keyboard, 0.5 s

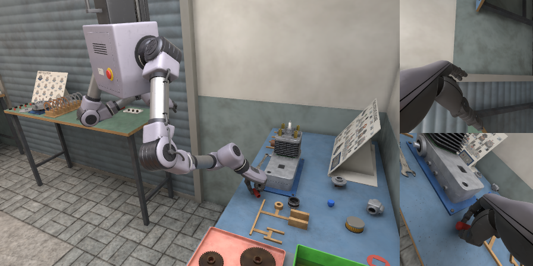R 197 683 878, 3 100 0, 100 -3 2, 5, tips 15 30 124, 21 57 125, 5 45 63, -12 43 55, -28 40 51. L -237 537 1493, -24 74 63, -90 8 -44, 96, tips 15 12 123, 26 -105 124, 5 -106 125, -16 -106 122, -40 -102 103. Base. Camera 707, -2 42 91, 100 6 0

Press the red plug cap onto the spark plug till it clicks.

R> f4 k1 e1 x5
